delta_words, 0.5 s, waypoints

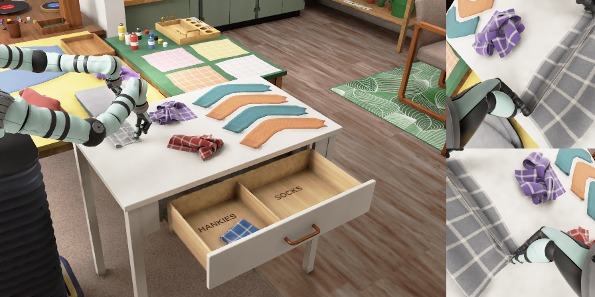R -309 978 1568, -39 86 -34, 65 51 56, 0, tips 12 35 106, 14 44 106, 5 38 53. L -431 979 1754, -46 86 -21, -78 -51 -36, 0, tips 7 -45 101, 16 -29 100, 6 -39 52. Base. Camera 1853, 1 55 84, 100 -2 0

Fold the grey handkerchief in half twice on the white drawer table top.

R right 2 up 1 away 1 tipaway 0t501492500i499507499m500498507 L right 1 up 3 away 1 tipaway 0 open 1t505516503i497478506m500501507 B500499500
